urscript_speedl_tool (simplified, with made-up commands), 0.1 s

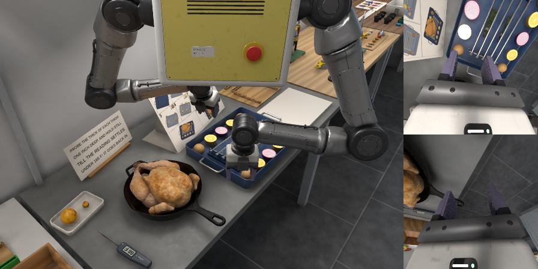R 121 719 758, 0 100 0, 100 0 -2, 64. L 24 656 1039, 19 91 38, 89 0 -45, 50. Base. Camera 875, 0 60 80, 100 0 0

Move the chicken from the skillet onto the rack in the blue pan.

right: speedl(in_tool([0.000, 0.000, 0.000, 0.00, 0.00, 0.00]), a=5)
right: rq_move(81)
left: speedl(in_tool([0.000, 0.000, 0.000, 0.00, 0.00, 0.00]), a=5)
left: rq_move(120)
set_base([-0.042, 0.020, -0.17])
